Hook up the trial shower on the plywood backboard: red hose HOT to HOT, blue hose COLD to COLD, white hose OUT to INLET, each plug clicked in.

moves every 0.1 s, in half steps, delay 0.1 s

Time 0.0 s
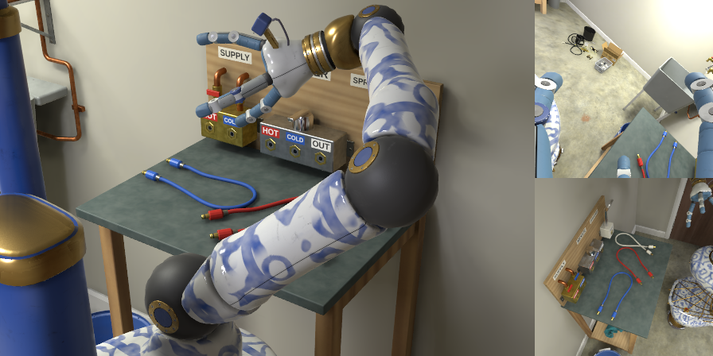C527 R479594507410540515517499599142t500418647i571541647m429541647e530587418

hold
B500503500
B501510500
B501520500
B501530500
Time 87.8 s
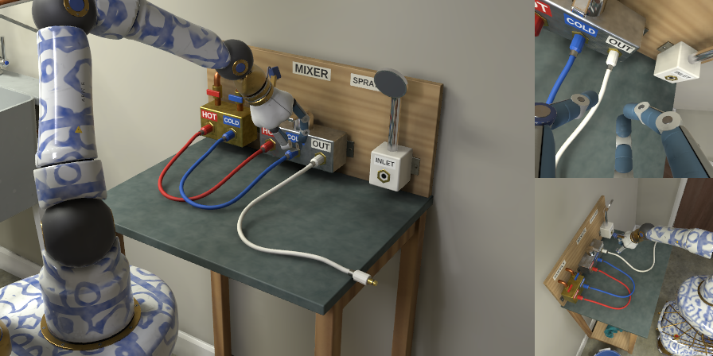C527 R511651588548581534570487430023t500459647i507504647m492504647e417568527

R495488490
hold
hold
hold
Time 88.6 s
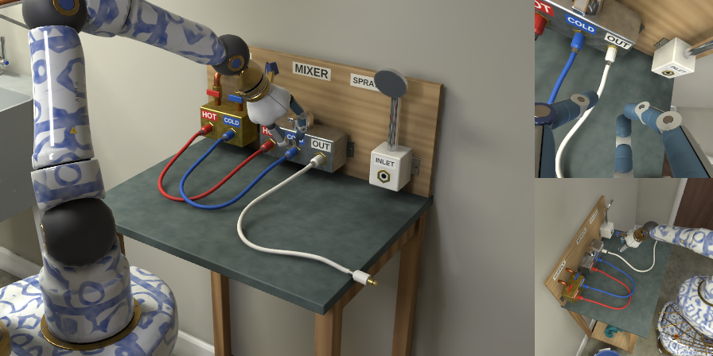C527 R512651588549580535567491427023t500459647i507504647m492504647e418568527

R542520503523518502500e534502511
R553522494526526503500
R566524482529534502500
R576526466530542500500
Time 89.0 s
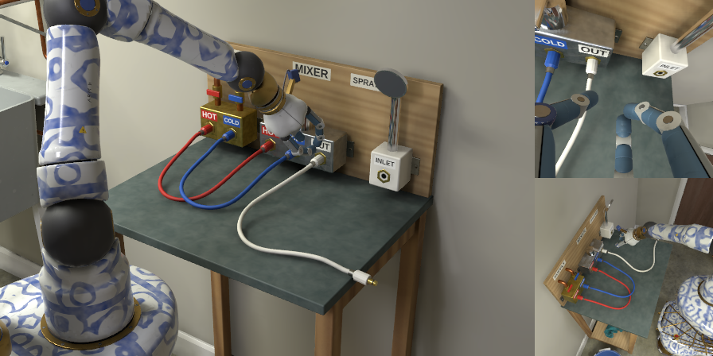C527 R523656587554574539552507415023t500459647i507504647m492504647e427569529

R583526448528550500500e562502493
R586526427522558498500e562504493
R583530407516564497500e566504488
R575534389508570496500e568506484
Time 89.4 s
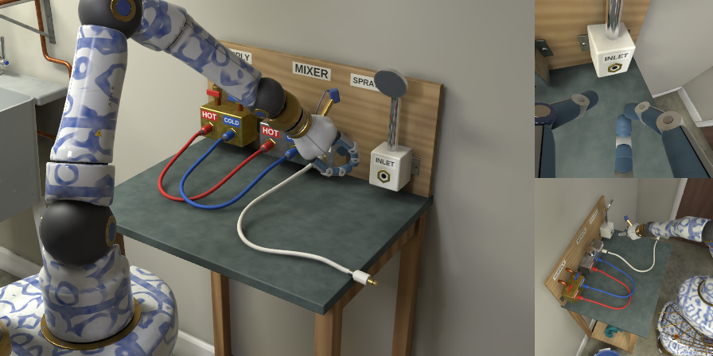C527 R542662572569567525514522403023t500459647i507504647m492504647e441569527

R555540373496574500500e566512484
R529544368487574506500e563514485
R498546371480572514500e561514484
R472544385480564520500e556514482
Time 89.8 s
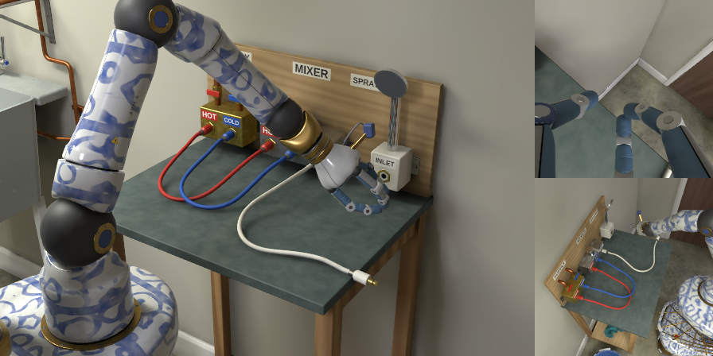C527 R549671543569570481461514409023t500459647i507504647m492504647e455572523

R454538406480556525500e550512480
R446530427483546528500e541512481
R448522449488536527500e532508482
R457514467492524523500e524506487
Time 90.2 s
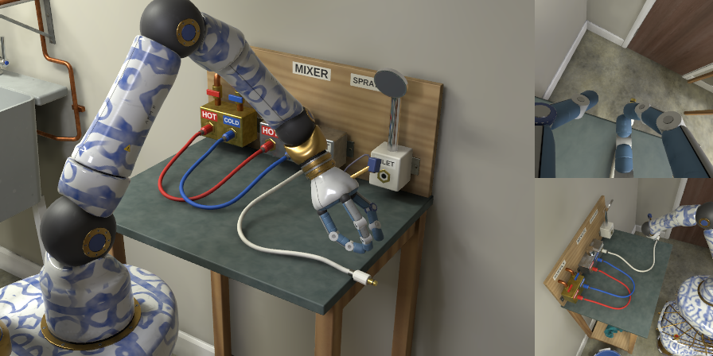C527 R538678526543577453432494427023t500459647i507504647m492504647e463574519

R475506482495514513500e515504493
R490502492
R499500497497502501500
hold
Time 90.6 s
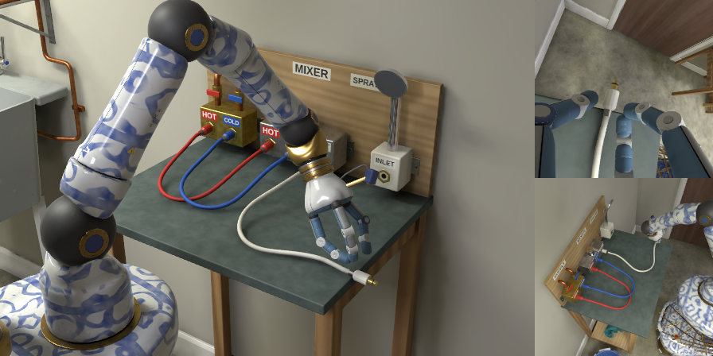C527 R534679523536578448428488432023t500459647i507504647m492504647e465574518

R501498503500500500500
R500502500499500502500
R502518494491498507500
R503536491480496514500
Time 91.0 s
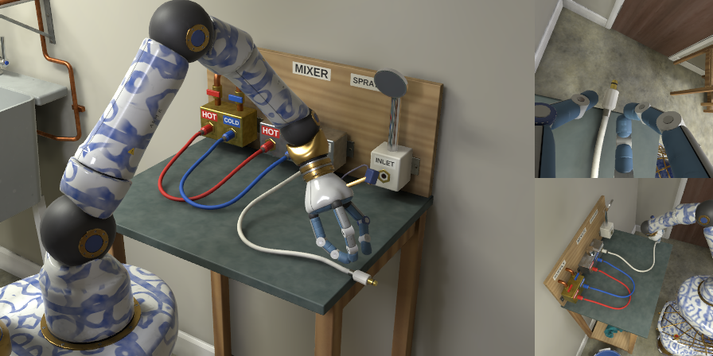C527 R534680523534577446429484432023t500459647i507504647m492504647e467576519

R503542492483498513500
R501536496492500505500
R501522496497500501500
hold
